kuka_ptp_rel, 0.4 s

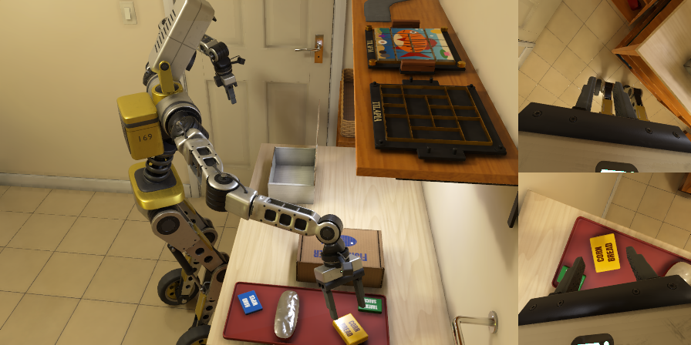R joints 121 93 -129 51 -109 63 -129, 260 -826 86, 3 -48 -88, -100 -7 0, 70. L joints 131 62 -118 137 -80 80 -109, 329 215 180, 18 0 -98, 1 -100 0, 30. Torso joints 412. Base. Camera -207 -1488 1060, 29 77 -57, 93 -38 -4

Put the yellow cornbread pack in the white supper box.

R: PTP_REL {A1 -1.95, A2 -2.06, A3 -2.28, A4 -2.73, A5 3.77, A6 -2.48, A7 -0.37}
L: PTP_REL {A1 0.01, A2 -0.03, A3 0.01, A4 0.04, A5 0.01, A6 0.00, A7 0.06}
